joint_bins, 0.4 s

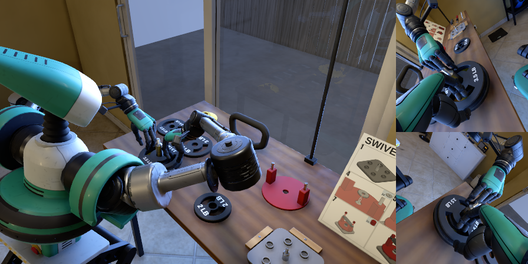R joints -35 123 47 121 137 -44 -53, 430 -103 77, -1 6 -100, 3 100 6, 24, tips 15 27 124, 23 66 125, 6 66 125, -10 40 66, -21 39 59. L joints 96 53 -78 118 106 -61 -31, 434 42 75, 1 -5 -100, 2 100 -5, 24, tips 15 -27 124, 24 -66 125, 6 -66 125, -10 -41 65, -22 -40 59. Torso joints 147. Base. Camera -254 -705 803, 67 48 -56, 57 -82 -3

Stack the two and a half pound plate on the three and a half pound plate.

151 127 144 120 145 98 140 64 128 128 128 128 128 128 128 128 128 128 128 128 128 128 128 154 122 144 119 152 104 139 65 128 128 128 128 127 128 128 127 128 128 128 129 129 128 129 129 128 128 128
